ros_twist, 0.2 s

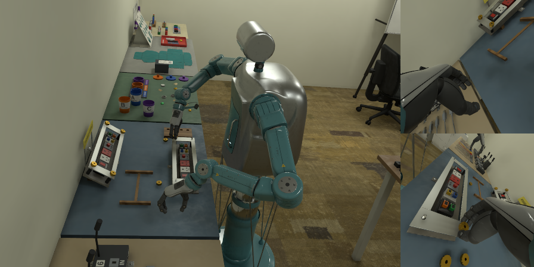R 362 -267 73, 1 0 -100, 38 92 0, 18, tips 15 30 124, 24 63 125, 6 62 125. L 380 359 122, 0 0 -100, -100 0 0, 46, tips 15 -16 124, 21 -77 126, 4 -78 125. Base. Camera 441 1380 1023, -11 -87 -49, -99 7 9

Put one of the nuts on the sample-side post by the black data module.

right_twist: {linear: {x: -0.006, y: 0.004, z: 0.000}, angular: {x: 0.01, y: 0.00, z: -1.20}}
right_gripper: {position: 0.003}
right_thumb: {thumb_x: 0.000, thumb_y: 0.000, thumb_z: 0.000}
right_index: {index_x: 0.000, index_y: 0.000, index_z: 0.000}
right_middle: {middle_x: 0.000, middle_y: 0.000, middle_z: 0.000}
left_twist: {linear: {x: 0.000, y: 0.000, z: 0.000}, angular: {x: 0.00, y: 0.00, z: 0.00}}
left_gripper: {position: 0.047}
left_thumb: {thumb_x: 0.000, thumb_y: 0.000, thumb_z: 0.000}
left_index: {index_x: 0.000, index_y: 0.000, index_z: 0.000}
left_middle: {middle_x: 0.000, middle_y: 0.000, middle_z: 0.000}
cmd_vel: {linear: {x: 0.000, y: 0.000}, angular: {z: 0.00}}
